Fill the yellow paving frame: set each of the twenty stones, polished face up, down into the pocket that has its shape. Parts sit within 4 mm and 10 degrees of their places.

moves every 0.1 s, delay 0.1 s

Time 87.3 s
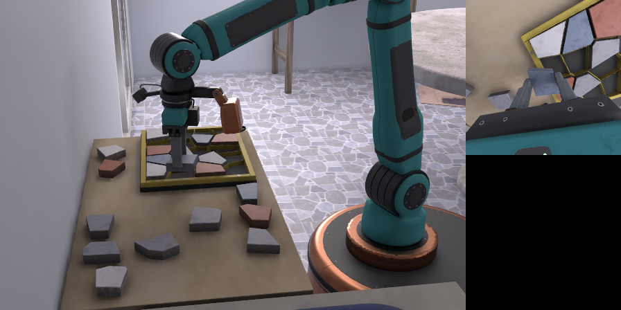C525 R469645549500600499508501600047

R497506513501489500500
R499506505
R500504501500499500500
hold
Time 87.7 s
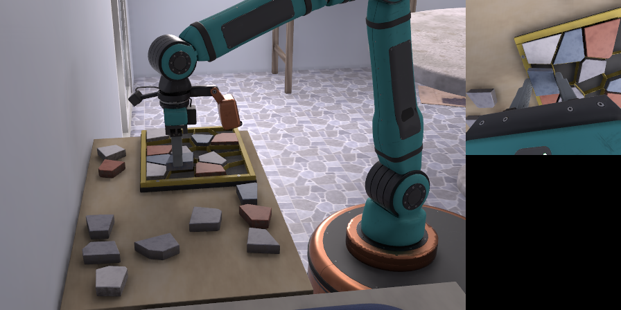C525 R467648556500600500488500599047

hold
R501499501
hold
hold
R501503501
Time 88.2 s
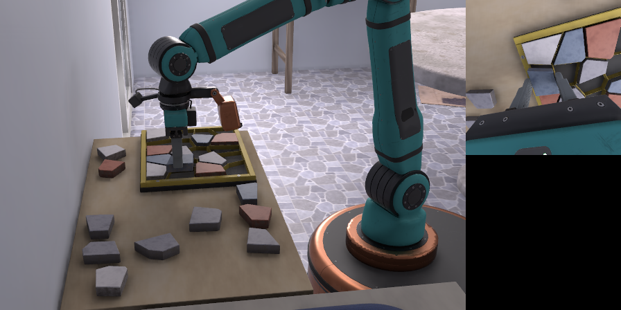C525 R467648556500600500488500599047

R501509501500499500500
R501512501
R501512501
R501508501
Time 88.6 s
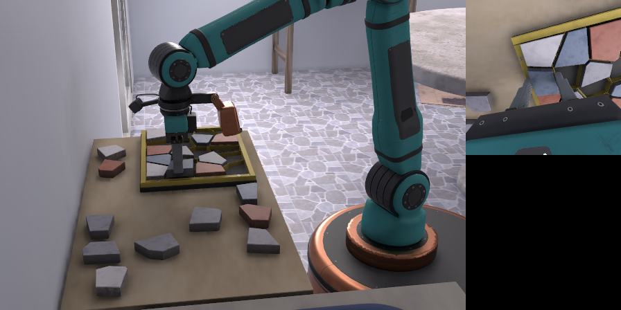C525 R467651556500600500487500599047

R501505500
R501502500
hold
hold
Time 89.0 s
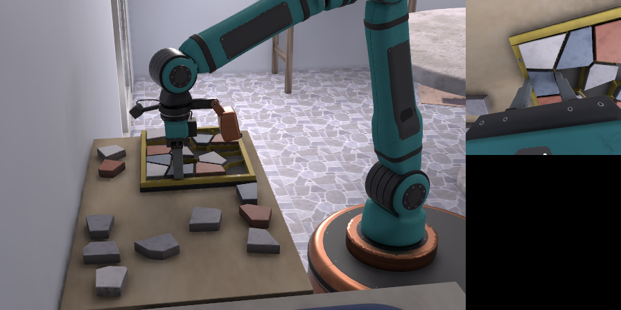C525 R467655556500600500487500599047

hold
R501498501500500500510
R501498501500500500509
hold
R501499501
